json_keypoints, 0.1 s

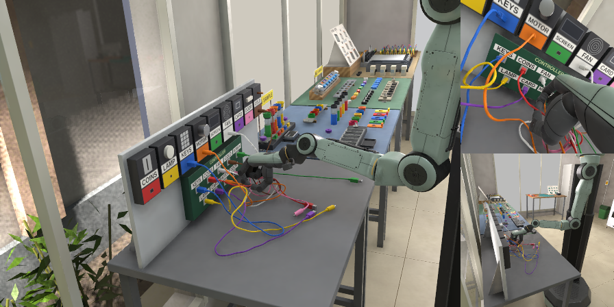R 408 -464 913, 35 -20 -92, 55 -75 37, 0, tips 23 46 128, 26 62 131, 8 54 76, -13 50 68. Base. Camera 825 767 1550, -26 -89 -36, -95 31 -8
{"arm": {"points": [366.6, -440.2, 1022.5, 402.9, -456.9, 908.9, 413.9, -471.8, 916.4], "thumb": [23.2, 45.6, 128.4], "index": [26.5, 62.3, 130.5], "middle": [8.2, 53.7, 75.9], "ring": [-13.3, 50.3, 68.1]}, "base": [0.0, 0.0, 0.000]}

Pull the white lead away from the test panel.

{"arm": {"points": [368.8, -424.8, 1036.8, 406.4, -439.5, 923.3, 417.6, -454.6, 930.8], "thumb": [23.4, 54.6, 123.9], "index": [26.9, 53.3, 124.9], "middle": [8.2, 53.2, 76.4], "ring": [-13.3, 52.0, 67.6]}}
